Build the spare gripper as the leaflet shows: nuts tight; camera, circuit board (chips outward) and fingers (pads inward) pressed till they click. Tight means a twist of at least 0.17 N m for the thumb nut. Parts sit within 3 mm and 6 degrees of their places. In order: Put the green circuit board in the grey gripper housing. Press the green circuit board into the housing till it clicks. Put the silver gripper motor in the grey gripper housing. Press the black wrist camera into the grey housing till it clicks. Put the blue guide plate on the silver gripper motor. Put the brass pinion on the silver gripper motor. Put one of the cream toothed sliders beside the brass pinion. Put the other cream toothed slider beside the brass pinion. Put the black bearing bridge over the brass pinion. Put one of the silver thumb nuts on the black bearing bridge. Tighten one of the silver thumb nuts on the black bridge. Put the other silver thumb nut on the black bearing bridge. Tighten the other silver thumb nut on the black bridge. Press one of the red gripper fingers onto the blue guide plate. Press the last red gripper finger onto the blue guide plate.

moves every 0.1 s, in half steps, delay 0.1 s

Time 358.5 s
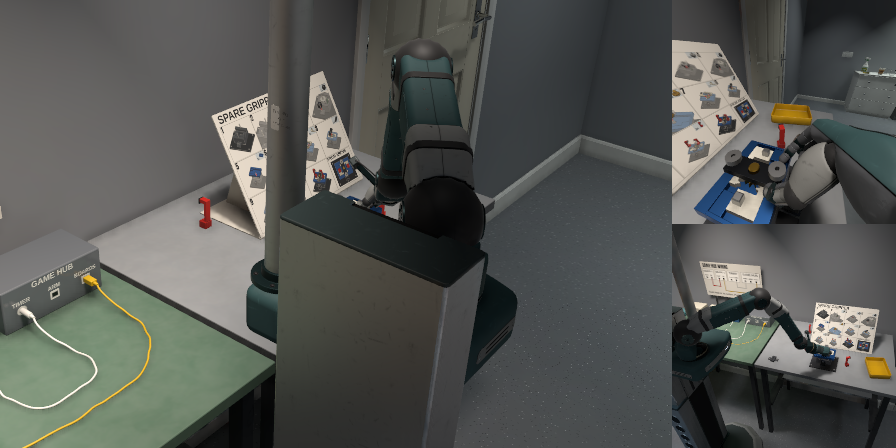C529 R530725680453581534559501580021t516522624i515572626m506543573e542611587

R497496504486476476500
R497498504488474476500
R497496504490474476500
R497498504490472476500
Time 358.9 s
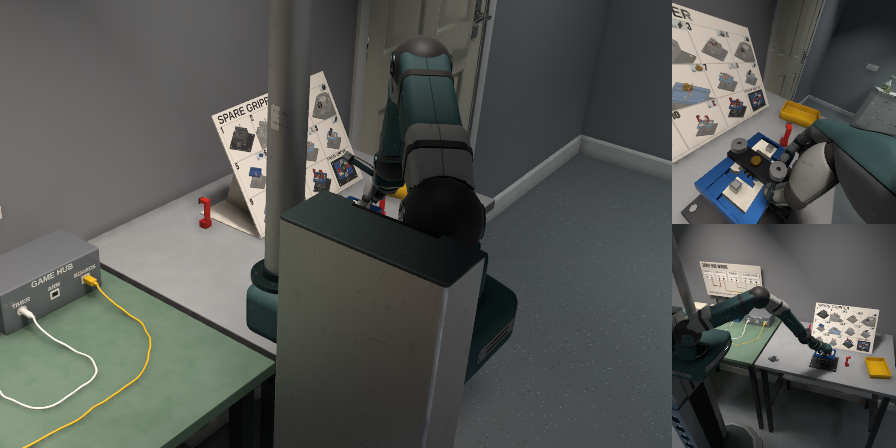C529 R530725680464591518544500590021t516522624i515572626m506543574e541610587

R497498504491472476500
R495498503493472477500
R496498501493472477500
R496498501495470477500
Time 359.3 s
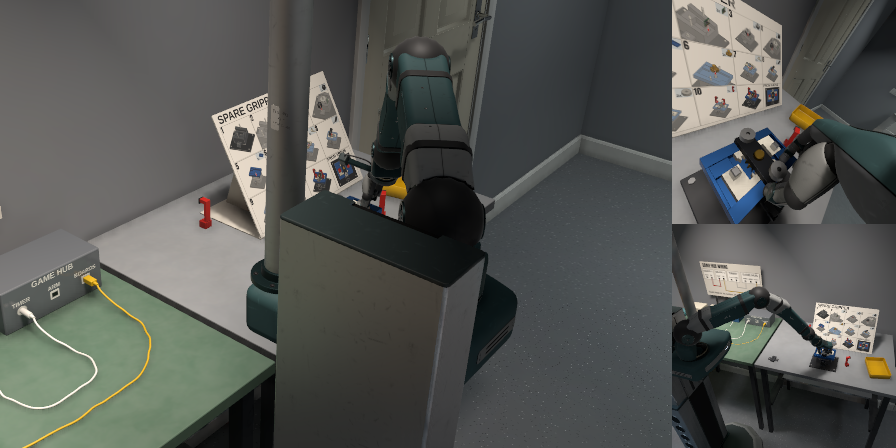C529 R530725680478597506525500597021t516522624i515572626m506543574e541611587

R496498501497470477500
R496500501497470477500
R496500501499470478500
R496500499501470478500
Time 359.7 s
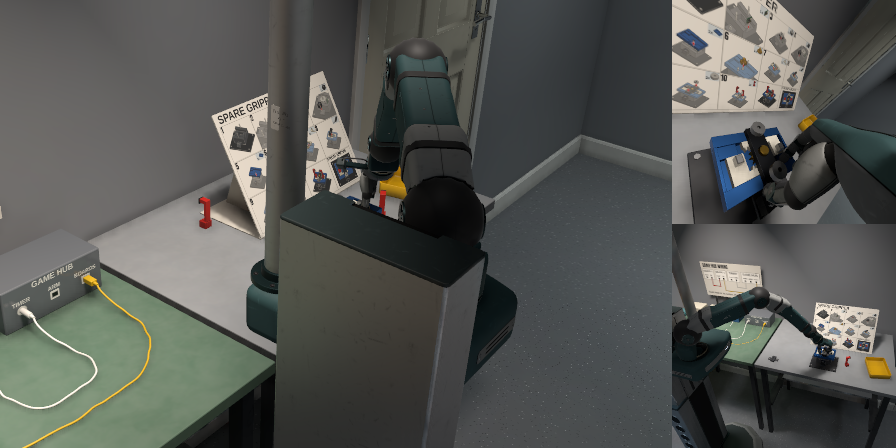C529 R530725680493600500503500600021t516522624i515572626m506543574e540612587

R496500497501468478500
R494500497503468478500
R494500499505470479500
R496500499505470479500
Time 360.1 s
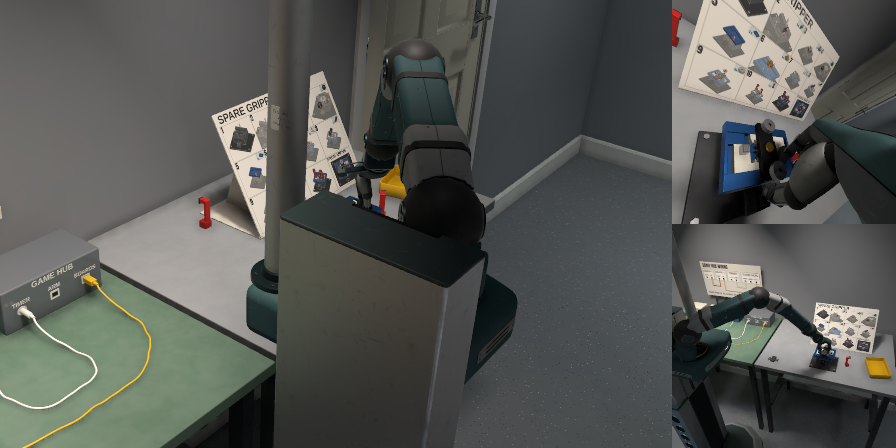C529 R530725680509600502481500598021t516522624i515572626m506543574e539612587

R498500498507470479500
R497500495510470477500
R497500495510470477500
R496500497512472477500
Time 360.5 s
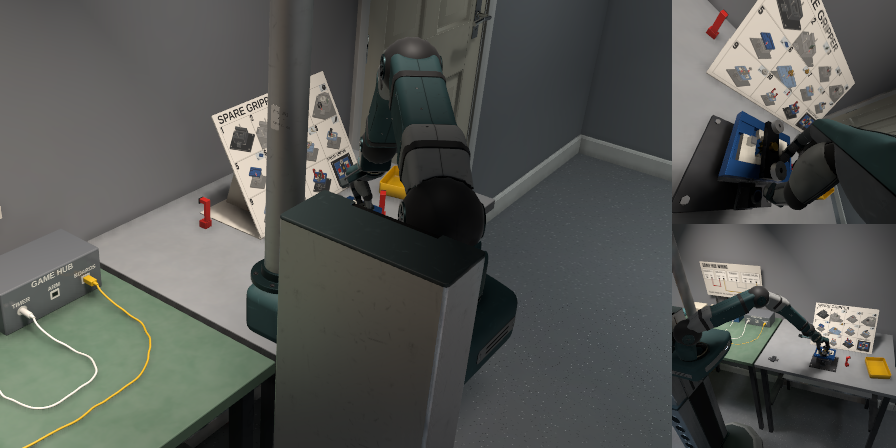C529 R530725680524597511460499592021t516522624i515572626m506543574e537611587

R496502497514472478500
R497502495516474478500
R497502495515476480500
R499500496510486487500
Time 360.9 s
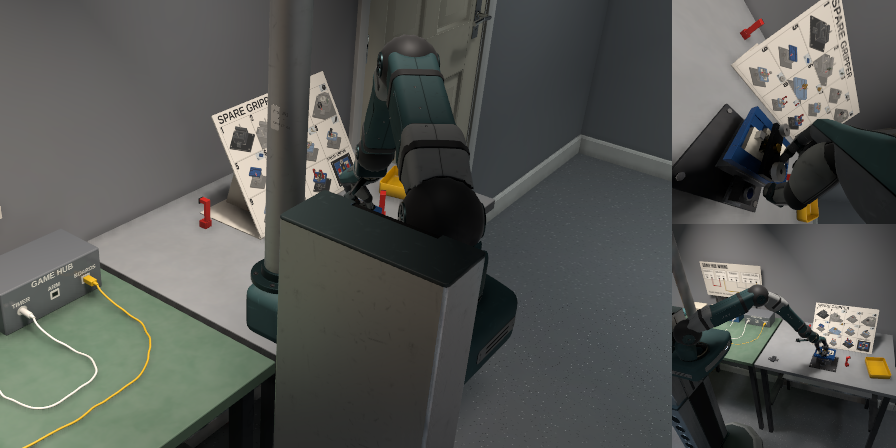C529 R529725680535590526442499581021t516522624i515572626m506543574e536610587

R500502498503494494500
R502500500
Rt500505500i500495500
hold
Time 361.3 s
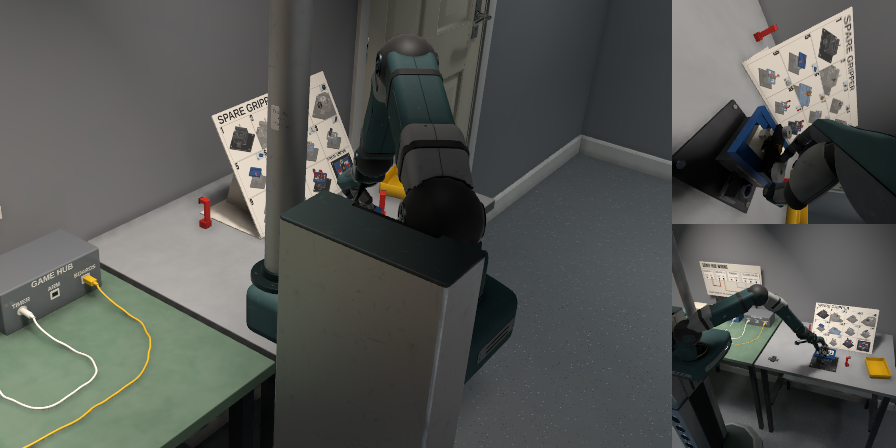C529 R529725680538587532436500577021t516522624i515572626m506543574e536610587

Ri500495500
Rt500504500i500494500
Rt499504500i500494500
Rt499504500i499499500
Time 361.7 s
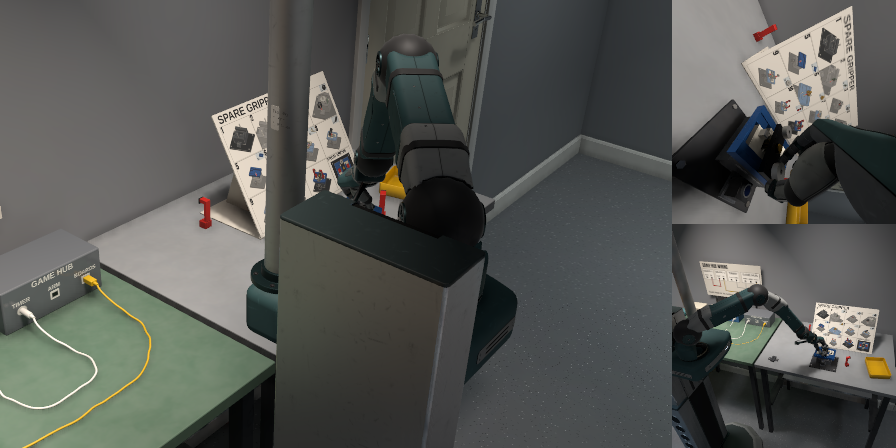C529 R529725680538587532437500577013t516527624i515567626m506543574e536610587

Rt499500500i500497499
Rt501503499i501493498m500500499
Rt501507498i502489497m500500497
Rt501510497i502487496
R500500498500502502500m500500497
R502498500493510509500i501488497m500500497
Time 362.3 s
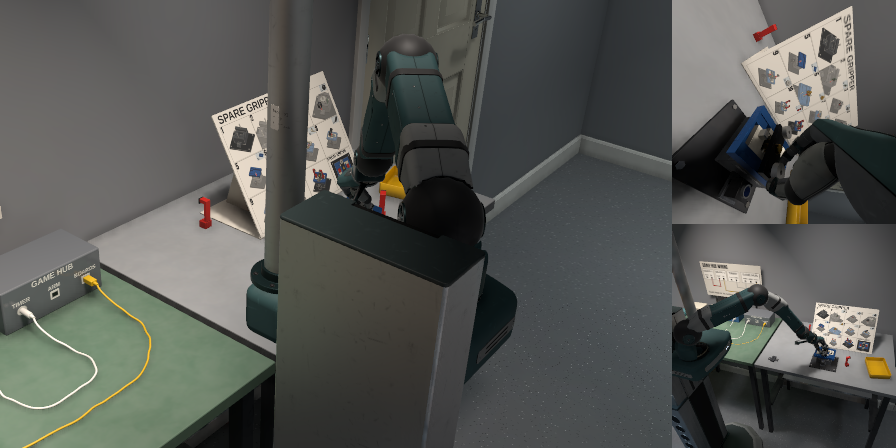C529 R529725680538587532437500577009t515529624i516564625m507543572e536610587

R504498503487520516500m500500497
R504498503484526522500m500500497
R504498503486528522500t501507498i502490497m500500497
R504498503486528522500t501504499i501493498m500500497
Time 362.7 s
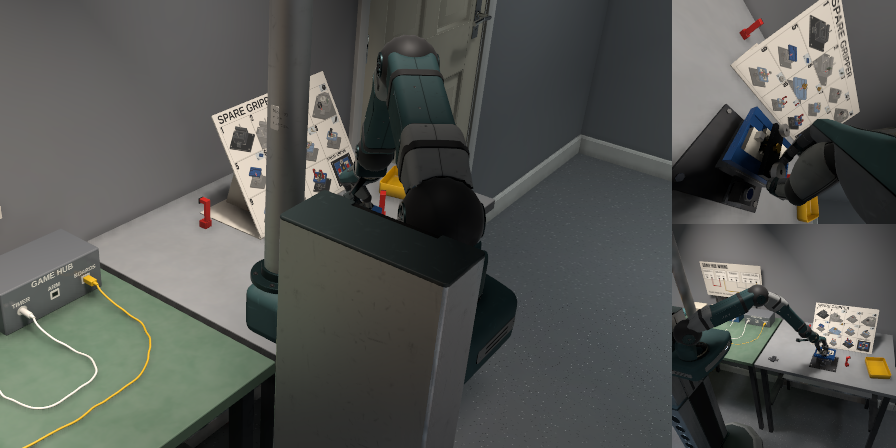C529 R529725680532592521446500584009t515530624i515564626m507544568e537610587

R504498501488530523500t501505499i501492498m500500497
R506498501490530523500t501507499i501491498
R506498501493530521500t501508498i501490497m500501498
R506498501493530521500t501509498i502488497m500501498
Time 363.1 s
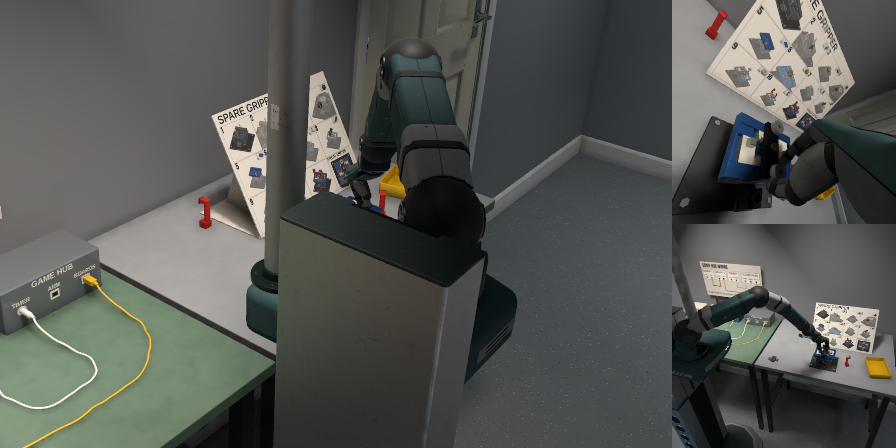C529 R529725680520598508465500594010t515530624i515565626m507544565e538611587

R506500501495532521500
R506500499497532522500
R506500499497532522500
R504500499499532522500
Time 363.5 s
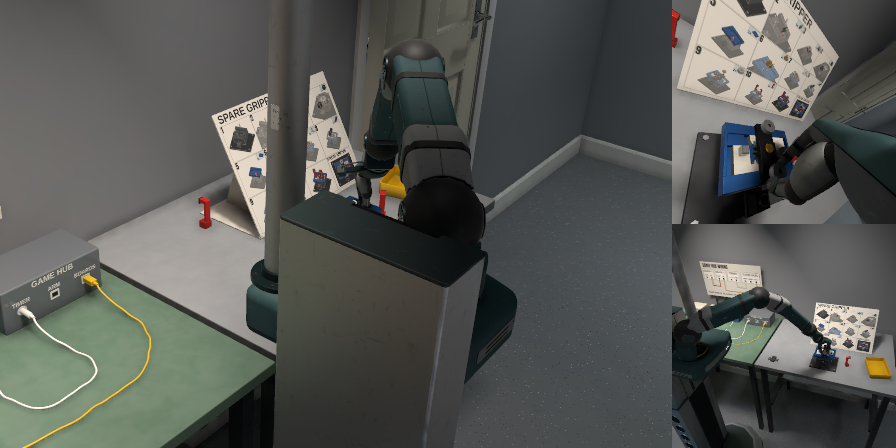C529 R530725681505600501487500599010t515530624i515564626m507545563e539612587

R505500497501532522500
R505500497501530522500
R505500497503530523500
R505500497505530523500
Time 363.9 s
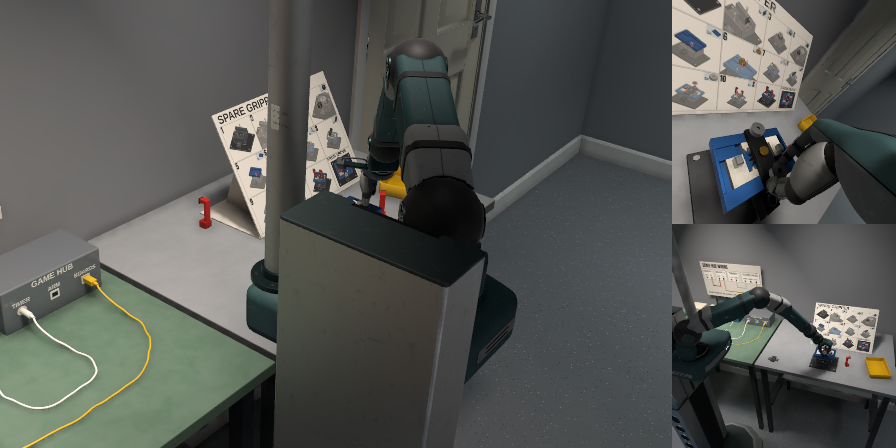C529 R530725680489599501510500600009t515530624i515564626m507545563e540611587

R505502497505530523500
R505502495505530523500
R505502495507528523500
R505502495509528524500
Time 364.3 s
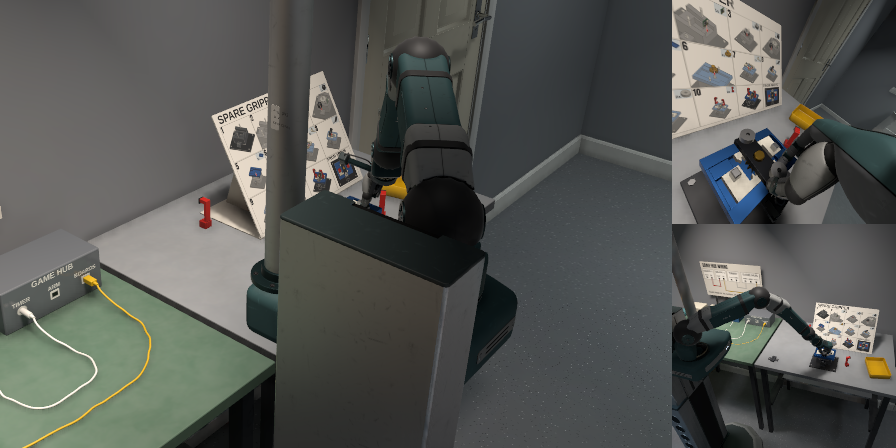C529 R530725680473596508531500595009t515530624i515564626m507545563e541611587

R505502495510526524500
R503502494512526524500
R503502494514524524500
R503504492516524525500
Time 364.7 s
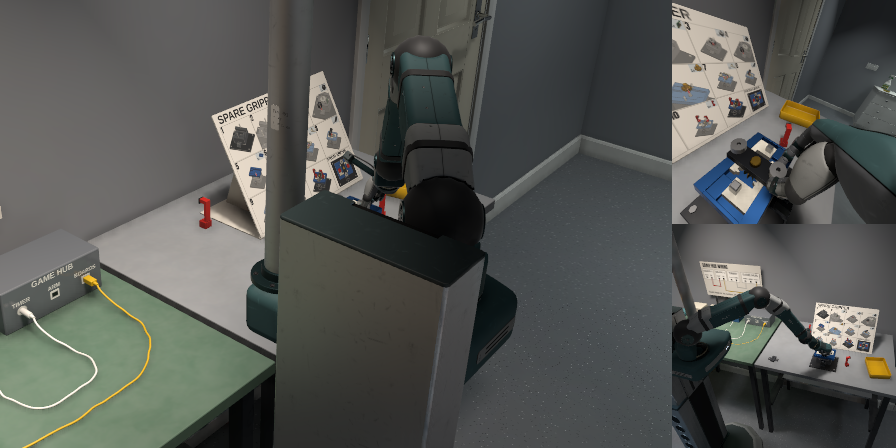C529 R530725680460589522549501587009t515530624i515564626m507545563e542610587

R503504492516522525500
R501504494518520525500
R501504494519518523500
R501502494512510514500
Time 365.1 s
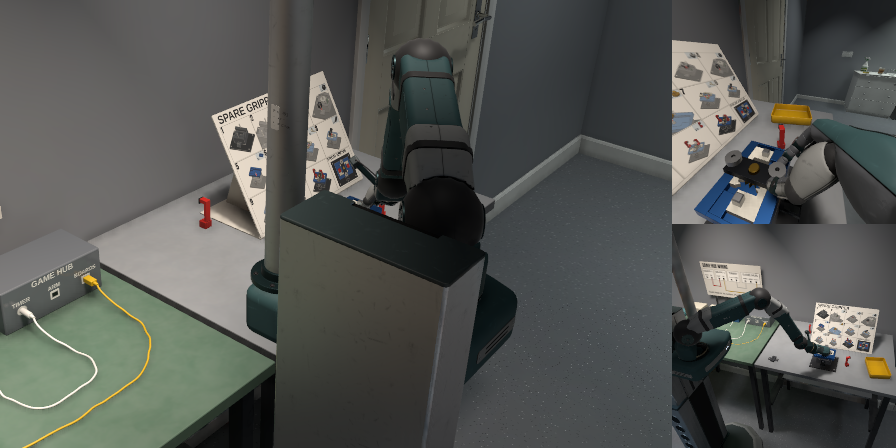C529 R530725680450578539562501578009t515530624i515564626m507545563e542612588

R501500496505504505500
hold
hold
Rt501506498i501491497
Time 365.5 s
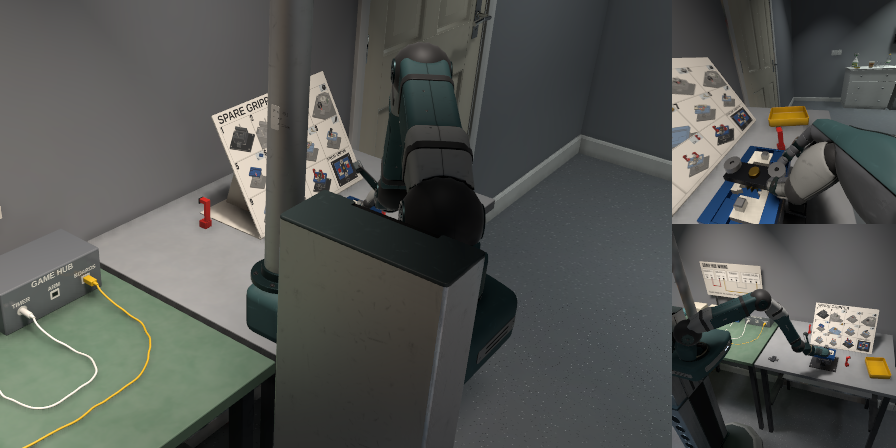C529 R531725680447572546566501575009t515530624i515564626m507545563e542613588

Rt500502499i500497499
Rt500499500i500501500
Rt500497500i500503500
Rt500495500i500505500
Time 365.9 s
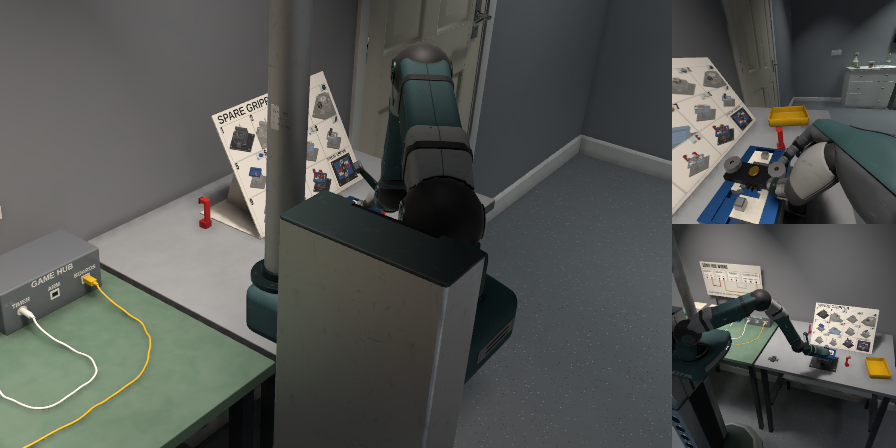C529 R531725679448572546566501575011t515529624i515566626m507545563e542613588

Rt500493500i500507499m500499505
Rm500500506
Ri500502500m500500506
R500500502498498498500m499500506
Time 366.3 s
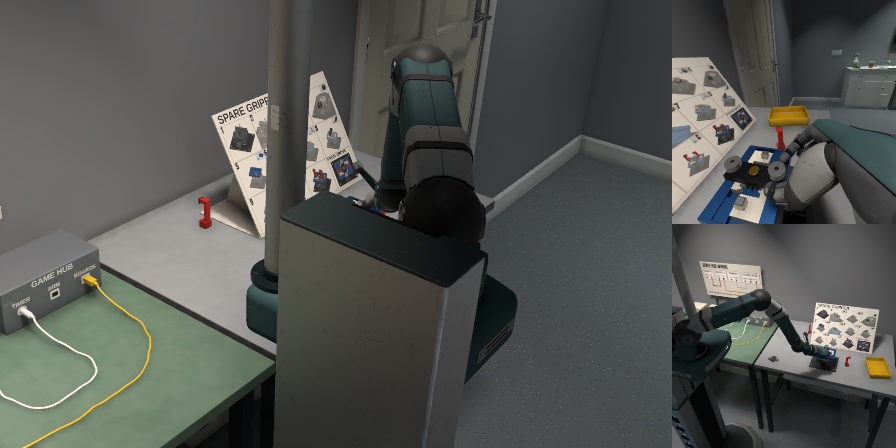C529 R531725679448572546566501575021t515523624i515573625m507544568e542613588

R499498504491492491500m499499505
R497494504485486481500i500499500
R497492504481480477500m500500502
R497494504482478475500
